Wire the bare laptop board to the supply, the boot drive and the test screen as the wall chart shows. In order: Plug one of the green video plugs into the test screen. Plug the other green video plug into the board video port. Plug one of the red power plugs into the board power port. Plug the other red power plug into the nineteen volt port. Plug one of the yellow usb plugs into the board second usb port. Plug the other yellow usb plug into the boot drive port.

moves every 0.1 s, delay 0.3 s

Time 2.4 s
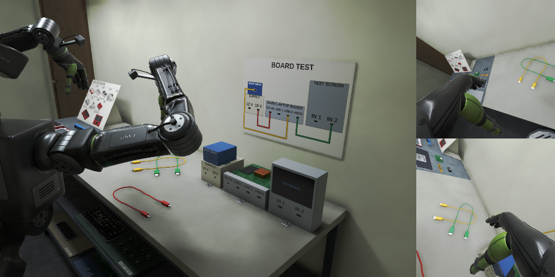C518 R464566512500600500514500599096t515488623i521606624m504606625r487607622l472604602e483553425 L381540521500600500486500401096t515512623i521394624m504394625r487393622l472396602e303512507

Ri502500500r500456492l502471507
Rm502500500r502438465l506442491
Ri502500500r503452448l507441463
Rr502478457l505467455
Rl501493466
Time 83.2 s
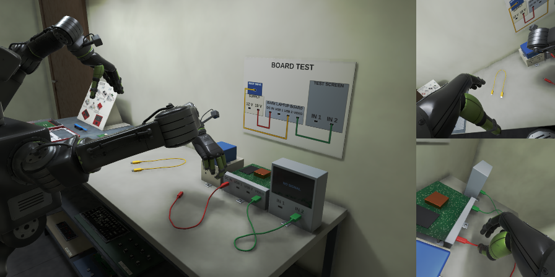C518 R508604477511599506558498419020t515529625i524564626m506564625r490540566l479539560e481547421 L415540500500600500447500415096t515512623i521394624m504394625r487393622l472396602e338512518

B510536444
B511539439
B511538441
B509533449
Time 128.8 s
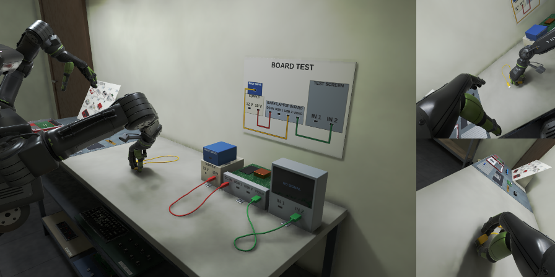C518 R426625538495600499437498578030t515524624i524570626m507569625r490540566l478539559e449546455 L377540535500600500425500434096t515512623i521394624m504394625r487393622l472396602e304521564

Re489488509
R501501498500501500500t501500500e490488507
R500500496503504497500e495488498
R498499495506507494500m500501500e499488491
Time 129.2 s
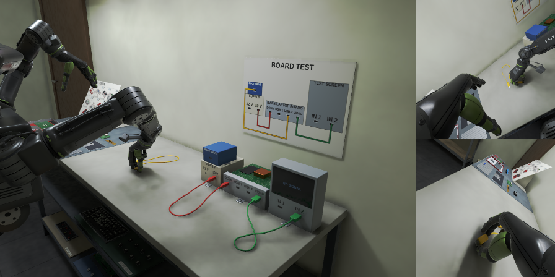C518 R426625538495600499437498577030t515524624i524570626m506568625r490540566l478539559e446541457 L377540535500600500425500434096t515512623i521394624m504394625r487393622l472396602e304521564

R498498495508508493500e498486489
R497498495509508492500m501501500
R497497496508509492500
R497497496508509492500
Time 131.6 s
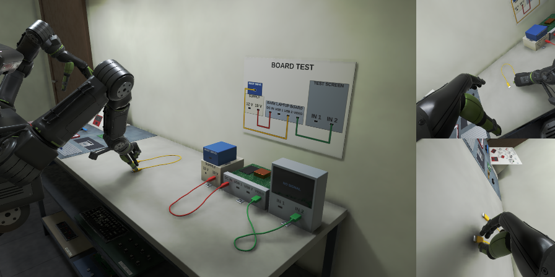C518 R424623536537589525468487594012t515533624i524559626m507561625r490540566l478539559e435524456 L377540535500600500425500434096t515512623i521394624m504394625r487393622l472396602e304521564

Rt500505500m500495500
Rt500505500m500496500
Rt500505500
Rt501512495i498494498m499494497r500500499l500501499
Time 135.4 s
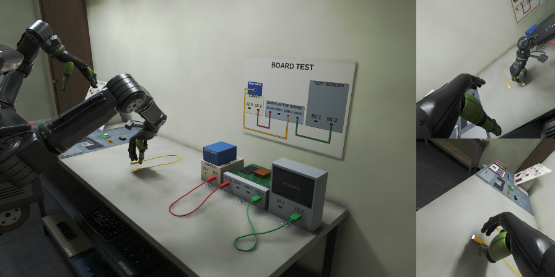C518 R428614534491599492432499573030t515525624i523569625m506570626r490540566l479539560e442533455 L377540535500600500425500434096t515512623i521394624m504394625r487393622l472396602e304521564

R500500499
R498504501501500499500
R497508503502500498500e504508502
R496513504502500497500e506512501
R496515505503500497500e507514502
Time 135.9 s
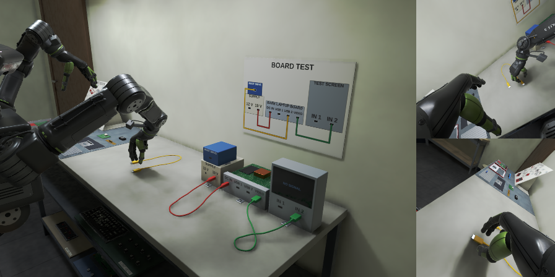C518 R428614534491599492432500574030t515525624i523569625m506570626r490540566l479539560e442534456 L377540534500600500425500434096t515512623i521394624m504394625r487393622l472396602e304521564

R497516503503499498500e507514501
R498514501e507514500
R499511500501500499500e506513499
R500507499e505510499
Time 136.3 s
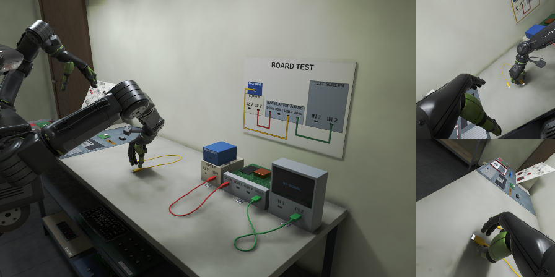C518 R427620536495600495432500573030t515525624i523569625m506570626r490540566l479539560e444538456 L377540535500600500425500434096t515512623i521394624m504394625r487393622l472396602e304521564

R499503499
hold
hold
Rm501500500
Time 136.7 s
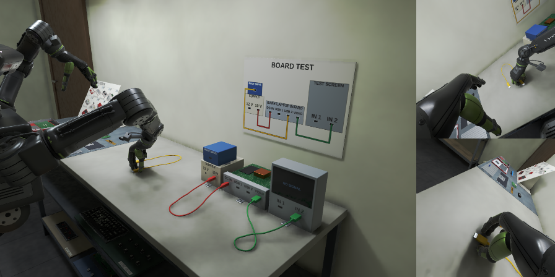C518 R427625536496600496432500573030t515525624i523569625m506570626r490540566l479539560e447543456 L377540535500600500425500434096t515512623i521394624m504394625r487393622l472396602e304521564

Rt500504500i500495500m501495500
hold
R501500498501500501500t500504500i500495500m500495500
Rt500504500i500495500m500495500
R501501498501500501500i500495500m500495500
Rt500503500i500495500m500495500
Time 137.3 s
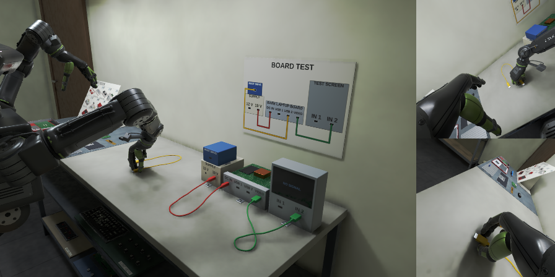C518 R426625537496600496432500573023t515527624i524566625m507566625r490540566l479539560e447543456 L377540535500600500425500434096t515512623i521394624m504394625r487393622l472396602e304521564

Rt500504500i500495500m500495500
Rt500507498i499496499m499497499
Rt502524491i498488495m499490495r500500498l500501498
Rt505539480i497481491m498483490r500500497l501500497
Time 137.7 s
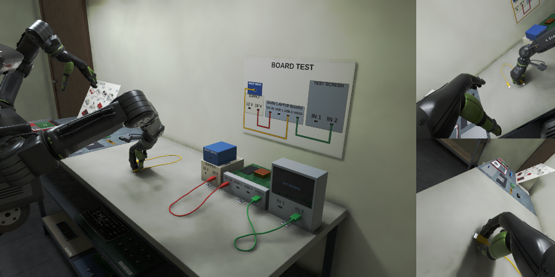C518 R427625536495600498432498573015t515530624i524561626m507561625r490540566l479539560e448544455 L377540534500600500425500434096t515512623i521394624m504394625r487393622l472396602e304521564

Rt506542476i496478489m499480488l501500497
Rt506542476i495477489m500479488r500500497l501501497
Rm502479489r500500497l501500497
Ri493479490l501499498
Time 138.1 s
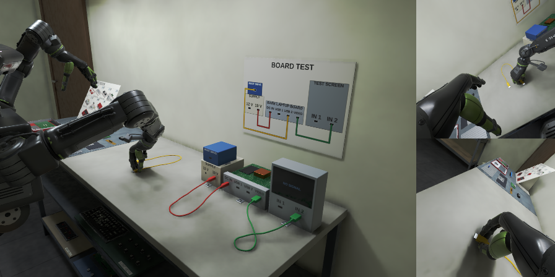C518 R427626536495600498432498573011t515533624i524559625m505559625r490541564l479539558e448545455 L377540535500600500425500434096t515512623i521394624m504394625r487393622l472396602e304521564

hold
hold
Ri498477489
Rt505541477m500480489
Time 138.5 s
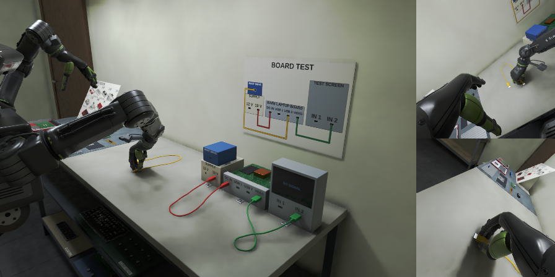C518 R427626536495600498432498573010t515533624i524558625m505559624r491540561l480539554e448544455 L377540534500600500425500434096t515512623i521394624m504394625r487393622l472396602e304521564

Rt504541477
hold
hold
hold
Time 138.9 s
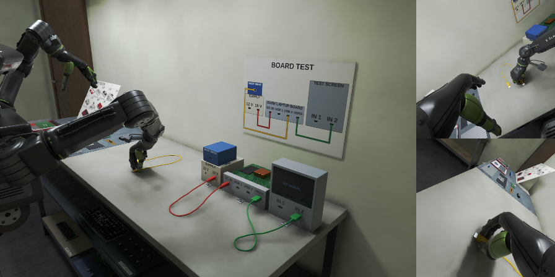C518 R427626536495600498432498573010t517533624i526558625m505558624r491540560l480538554e448545455 L377540535500600500425500434096t515512623i521394624m504394625r487393622l472396602e304521564

hold
R500489497
R502479494500498500500
R505472489500489500500
R508473480500480501500
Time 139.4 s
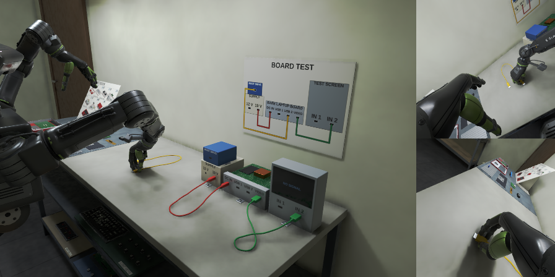C518 R427626536495600498432498573010t516533624i527558625m505558624r491540560l480538554e448545455 L377540534500600500425500434096t515512623i521394624m504394625r487393622l472396602e304521564

R510479469499473501500
R512487460499469500500
R513494456499468500500
R515499455499468501500
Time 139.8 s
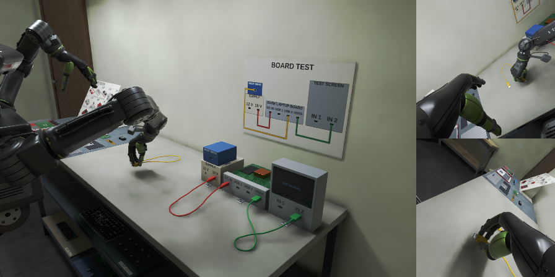C518 R429616531495600497421498562010t516533624i527558625m505559625r491540560l480538554e449542451 L377540535500600500425500434096t515512623i521394624m504394625r487393622l472396602e304521564

R518501456498467501500
R521501458498467500500
R523501460498467500500
R525501460498467500500e502501495
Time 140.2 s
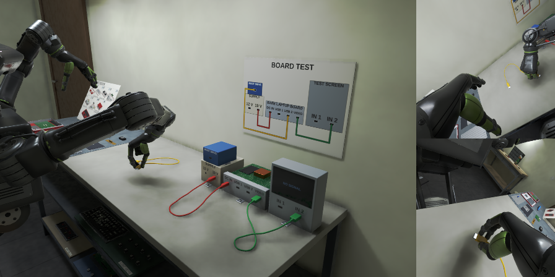C518 R435613513497600495402498520010t516533624i527558625m505559625r491540560l480538554e452544445 L377540534500600500425500434096t515512623i521394624m504394625r487393622l472396602e304521564

R527502462498468499500e501499495
R530501463499468499500e502500494
R531501464499467500500e502500491
R531501465498467499500
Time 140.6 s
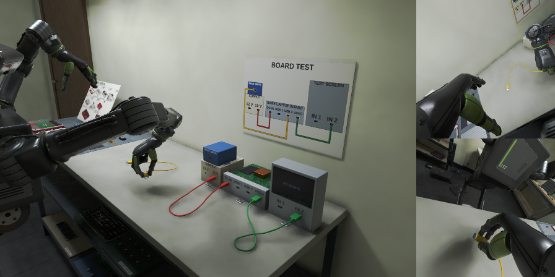C518 R446614494500600493406498465010t516533624i527558625m505559625r491540560l480538554e454546440 L377540534500600500425500434096t515512623i521394624m504394625r487393622l472396602e304521564

R531502465498467499500
R531502465499467499500
R533501466499467499500
R534501467499468499500e501495476
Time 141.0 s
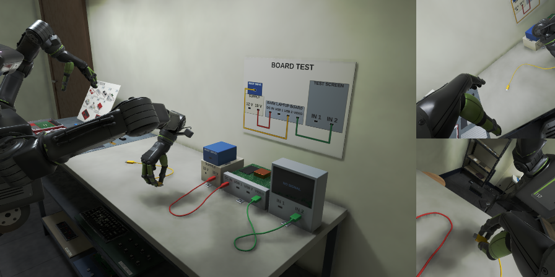C518 R458614480504600493429498430010t516533624i527558625m505559625r491540560l480538554e455545436 L377540534500600500425500434096t515512623i521394624m504394625r487393622l472396602e304521564

R535501469499468498500
R537501471499467498500
R538501473499467499500
R540501476500467499500
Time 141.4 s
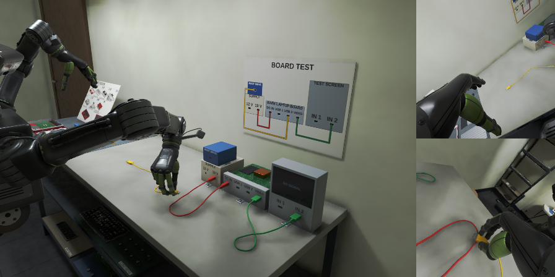C518 R472616466508600496470498405010t516533624i527558625m505559625r491540560l480538554e456545426 L377540534500600500425500434096t515512623i521394624m504394625r487393622l472396602e304521564

R542501479500467499500
R541501482500467498500e499517463
R538500487500471498500e500524466
R533500492500475498500e499520474
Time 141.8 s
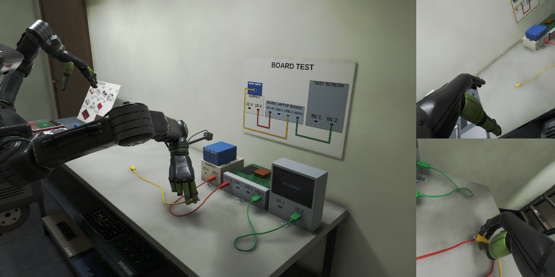C518 R489616454510600500518498402010t516533624i527558625m505559625r491540560l480538554e456545413 L377540534500600500425500434096t515512623i521394624m504394625r487393622l472396602e304521564

R525499500500481498500e499512486
R516499506501486499500
R508499506
R501499502500498499500
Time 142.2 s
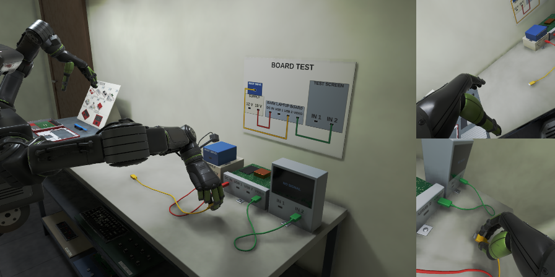C518 R506617448510599505557498418010t516533624i527558625m505559625r491540560l480538554e456552400 L377540534500600500425500434096t515512623i521394624m504394625r487393622l472396602e304521564

hold
R499498500
R500498501
R506498506
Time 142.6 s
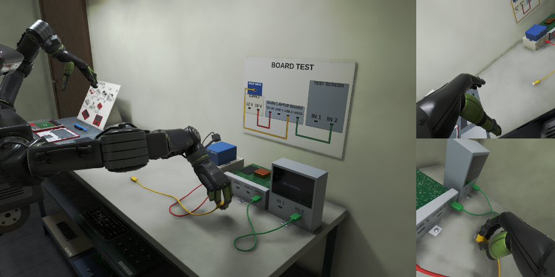C518 R511617450510599507567498426010t516533624i527558625m505559625r491540560l480538554e456554399 L377540534500600500425500434096t515512623i521394624m504394625r487393622l472396602e304521564

R514499513499500501500
R522499519
R526498524498500502500
R526498524
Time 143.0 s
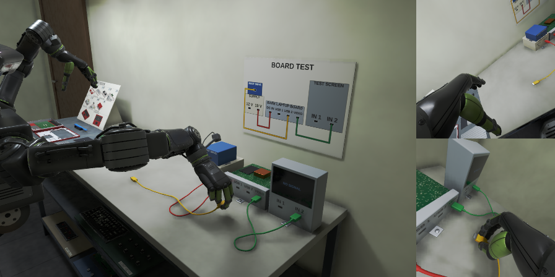C518 R512617450510599506567498426010t516533624i527558625m505559625r491540560l480538554e456554400 L377540534500600500425500434096t515512623i521394624m504394625r487393622l472396602e304521564

R523498521499500501500
R516498515
R510498510
R506498506
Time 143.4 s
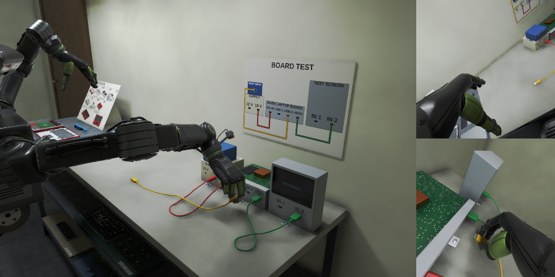C518 R523618460507600504567498426010t516533624i527558625m505559625r491540560l480538554e459554415 L377540534500600500425500434096t515512623i521394624m504394625r487393622l472396602e304521564

R503498503
R501498502
R501498502
R501499503
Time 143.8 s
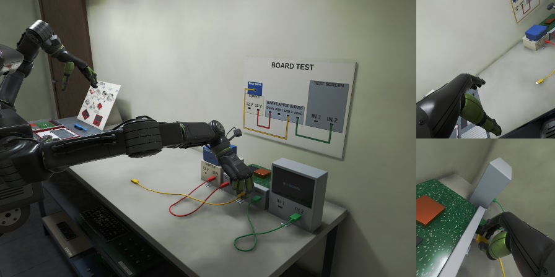C518 R529617465506600504567499426010t516533624i527558625m505559625r491540560l480538554e459556424 L377540534500600500425500434096t515512623i521394624m504394625r487393622l472396602e304521564

R501499504
R501499505
R502499506
R501499506500499499500
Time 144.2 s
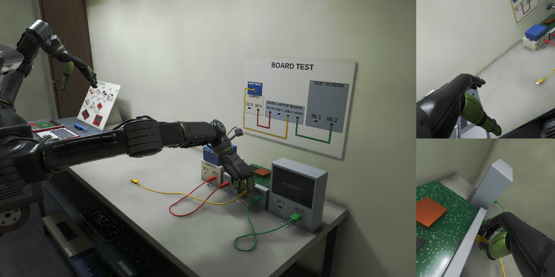C518 R529617465506600503567498426010t515533624i527557625m505559625r491540560l480538554e459556426 L377540534500600500425500434096t515512623i521394624m504394625r487393622l472396602e304521564

hold
hold
hold
R500497507
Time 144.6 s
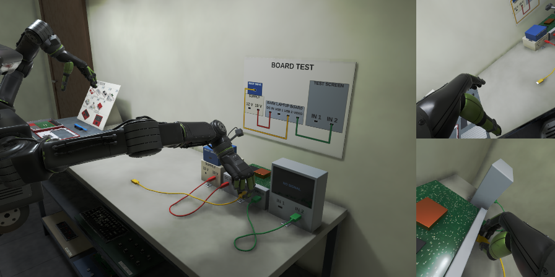C518 R530617465507600503566498425010t514533623i527557625m505559625r491540560l480538554e459557427 L377539534500600500425500434096t515512623i521394624m504394625r487393622l472396602e305521564

R500497509
R500498510
R501498512
R502498514
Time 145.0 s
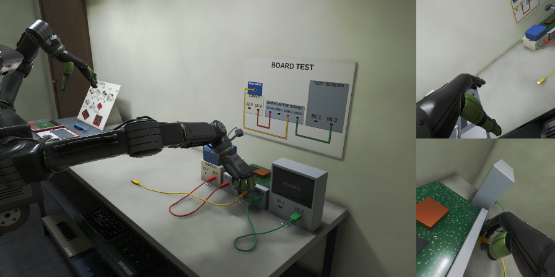C518 R530618466507600503567497425010t511534623i527556624m505561626r491540560l480538554e459557428 L377540534500600500425500434096t515512623i521394624m504394625r487393622l472396602e304521564

R502498515
R502499515
R502499515
hold
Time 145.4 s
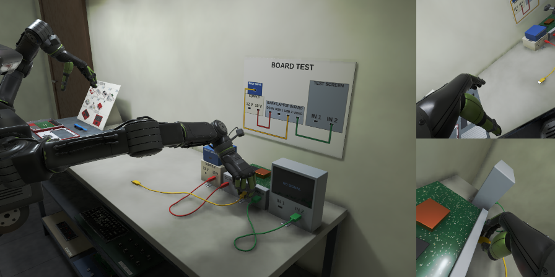C518 R531618467507600502566497425009t507535622i527556624m505562626r491540560l480538554e459557430 L377539533500600500425500434096t515512623i521394624m504394625r487393622l472396602e304521564

hold
R501499510
R500498505
R499498501
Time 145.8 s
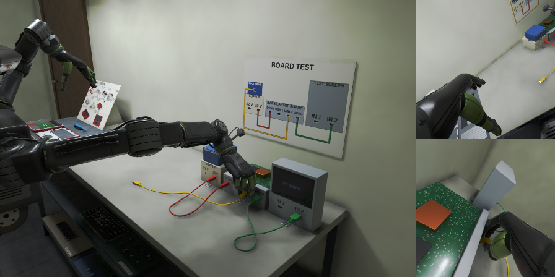C518 R531618467507600502565497424008t505536622i526555624m505563626r491540560l480538554e459558432 L377539533500600500425500434096t515512623i521394624m504394625r487393622l472396602e304521564

R498497497
R498497498
hold
hold
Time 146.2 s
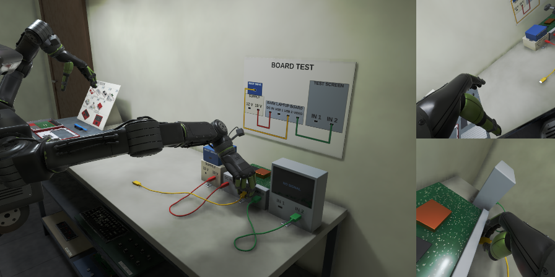C518 R531618467507600503566497425008t505536622i526555624m506562626r491540560l480538554e459557429 L377540534500600500425500433096t515512623i521394624m504394625r487393622l472396602e304521564

R495497496
R490497491500500500500
R485499486500503500500
R482500484500505500500
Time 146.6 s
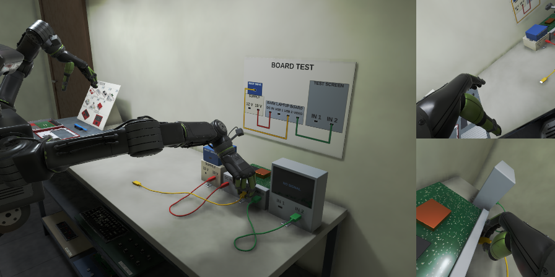C518 R531617467507600503567498426008t506536622i527555624m506562626r491540560l480538554e460557428 L377540534500600500425500433096t515512623i521394624m504394625r487393622l472396602e304521564

R480501481500507500500
R478502480500508501500l499499500e498495480
R478504480500509501500
R480506482500508500500
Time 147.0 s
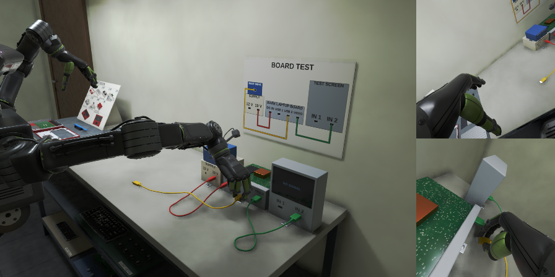C518 R525617461508600503564498423008t506536622i527555624m506562626r491540560l480538554e459555420 L377540534500600500425500434096t515512623i521394624m504394625r487393622l472396602e304521564

R485510486500507500500
R490512491500505501500
R495511496500503501500
R498508499
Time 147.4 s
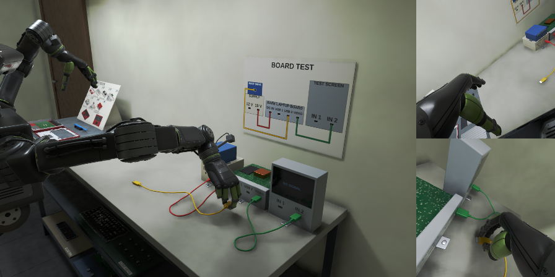C518 R517620453508600502554498416008t506536622i527555624m506562626r491540560l479537554e459554411 L377540534500600500425500434096t515512623i521394624m504394625r487393622l472396602e304521564

hold
R498500500
hold
hold
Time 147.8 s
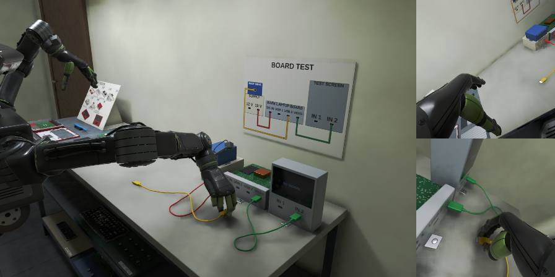C518 R514625451507600502550498413008t506536622i527555624m506562626r491540560l479537554e459556410 L377540534500600500425500434096t515512623i521394624m504394625r487393622l472396602e304521564

hold
hold
R499498501
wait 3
R499500500
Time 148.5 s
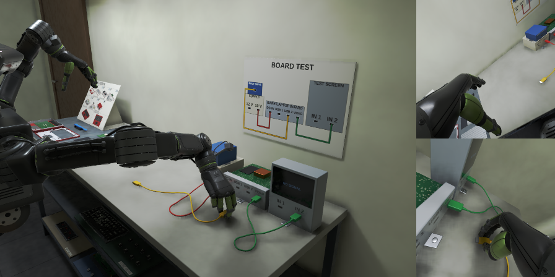C518 R514625451507600502550498413008t506536622i527555624m506562626r491540560l479537554e459556410 L377540534500600500425500434096t515512623i521394624m504394625r487393622l472396602e304521564

R499502500
hold
hold
Rt511530486i494486493m499481491
Rt504511497i498495498m500493498
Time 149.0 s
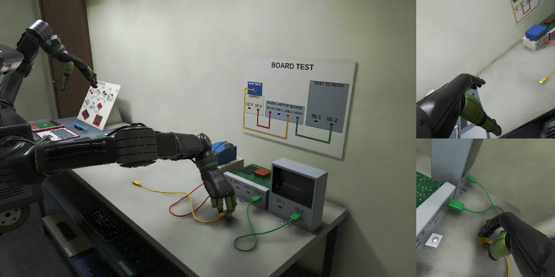C518 R514626451507600502550498413008t506536622i527555624m506562626r491540560l479537554e459557410 L377540534500600500425500434096t515512623i521394624m504394625r487393622l472396602e304521564

Rt500499500i500501500m500501500
R498500500t500497500i501503500m501503500
Rt500496500i501505500m500506500
Rt505491501i500513501m500510500r500500502l500501502
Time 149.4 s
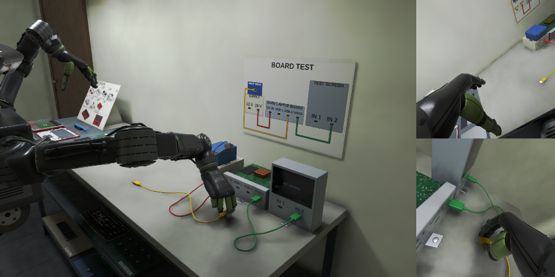C518 R514626451507600502550498413010t505534622i526555624m505562627r491540560l479537554e459557410 L377540534500600500425500434096t515512623i521394624m504394625r487393622l472396602e304521564

Rt508491502i499511501m501510500l500501503
Rt507494501m501509499l501500502
Rt505499501i497502500r500500502l501500502
hold
